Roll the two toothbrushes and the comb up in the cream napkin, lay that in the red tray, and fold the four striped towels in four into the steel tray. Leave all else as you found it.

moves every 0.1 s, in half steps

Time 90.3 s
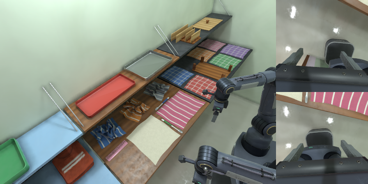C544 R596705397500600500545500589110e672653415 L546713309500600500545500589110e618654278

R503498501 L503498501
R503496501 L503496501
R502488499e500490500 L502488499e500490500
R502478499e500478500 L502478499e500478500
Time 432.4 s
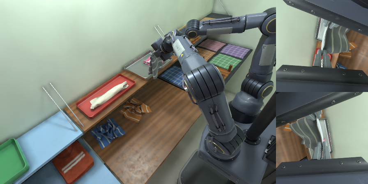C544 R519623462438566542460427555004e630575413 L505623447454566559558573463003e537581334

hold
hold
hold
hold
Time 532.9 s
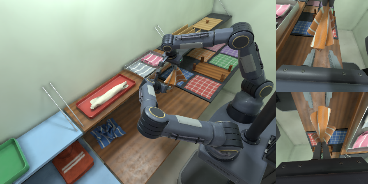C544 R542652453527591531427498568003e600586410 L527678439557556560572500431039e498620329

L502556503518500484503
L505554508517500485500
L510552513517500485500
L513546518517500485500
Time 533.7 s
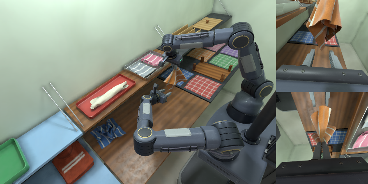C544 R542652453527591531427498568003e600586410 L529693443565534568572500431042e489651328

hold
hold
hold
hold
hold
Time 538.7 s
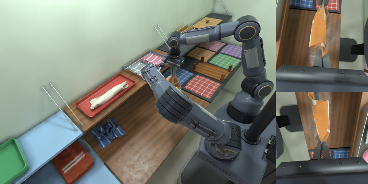C544 R537659446501600502428500569003e609582418 L517667421530590532572500431002e517595328

R484526470480500517500 L479434463470500528500
R483528468480500517500 L484432467470500528500
R482528467483500518500 L486430471471500525500e520484521
R479532463483500518500 L487426472469500526500
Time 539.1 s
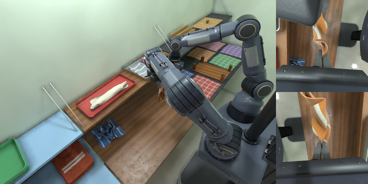C544 R533665439489599489428500569003e610582422 L513653414512598513572500431002e524589330

R479532463483500515500 L489432474473500524500
R488520477489500509500 L497454483483500518500
R497506492496500505500 L500482493493500507500
hold
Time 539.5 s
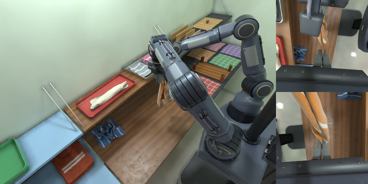C544 R530669435482597481428500569003e610582424 L511644411500600500573500431002e527587334

hold
R503500498500500500537
hold
hold
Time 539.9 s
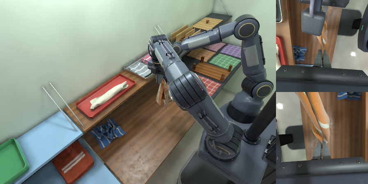C544 R530669434481596481428500569009e611582424 L511644411500600500573500431002e526588334

hold
hold
hold
hold
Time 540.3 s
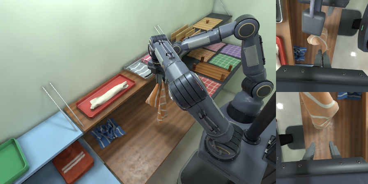C544 R530669434482596481428500569040e610582424 L511644411500600500573500431002e526588334

hold
R523504518491500508504
R543510539480500517500e545494542
R557524549476500522500
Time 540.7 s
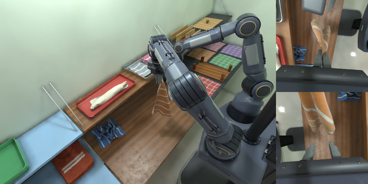C544 R534670438476594475428500569044e615582428 L511644411500600500573500431002e526588334

R553536543478500521500
R548554536478500521500
R542568533478500521500
R534574524478500521500
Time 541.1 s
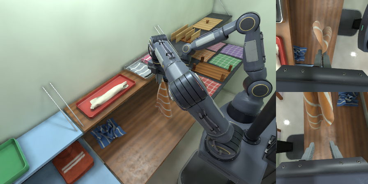C544 R544681446463584461428500569044e622584440 L511644411500600500573500431002e526588334

R524572516479500520500
R513568506483500518500
R504562500485500514500e483546556
R499560494485500514500e479548553
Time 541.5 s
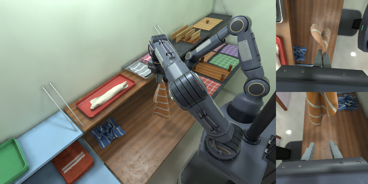C544 R546695448453573451428500569044e620593453 L511644411500600500573500431002e526588334

R494558490485500514500
R488558484485500514500
R484554482489500512500
R489534486493502507500
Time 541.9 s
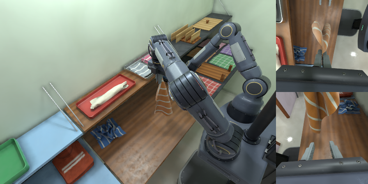C544 R544707445447563444428500569044e616605464 L511644411500600500573500431002e526587334

hold
hold
hold
hold
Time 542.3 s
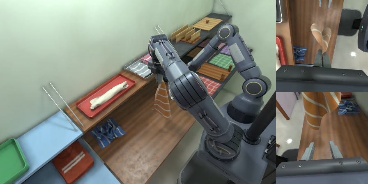C544 R543709445445562443428500570044e616607466 L511644411500600500573500431002e526587334

hold
R501498497
hold
hold
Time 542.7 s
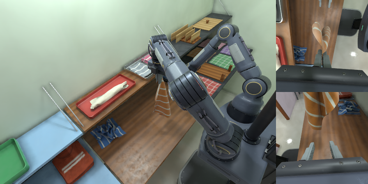C544 R543709444445562443428500570044e616607466 L511644411500600500573500431002e526587334

hold
hold
hold
hold
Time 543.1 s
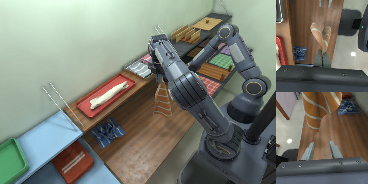C544 R543709444445562443428500570044e616607466 L511644411500600500573500431002e526587334

hold
hold
hold
hold
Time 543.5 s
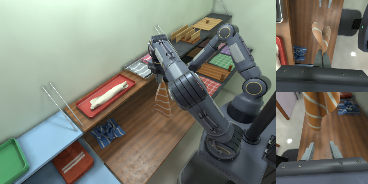C544 R543709444445562443428500570044e616607466 L511644411500600500573500431002e526587334

hold
hold
hold
hold
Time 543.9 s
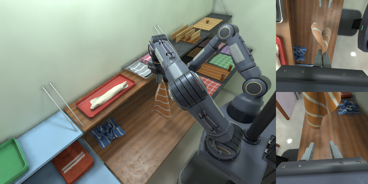C544 R543709444445562443428500569044e616607466 L511644411500600500573500431002e526587334

hold
hold
hold
hold
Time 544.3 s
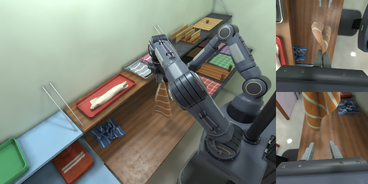C544 R543709444445562443428500569044e616607466 L511644411500600500573500431002e526587334

hold
hold
hold
hold
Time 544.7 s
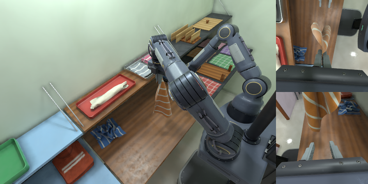C544 R543709444445562443428500569044e616607466 L511644411500600500573500431002e526587334

hold
hold
hold
hold
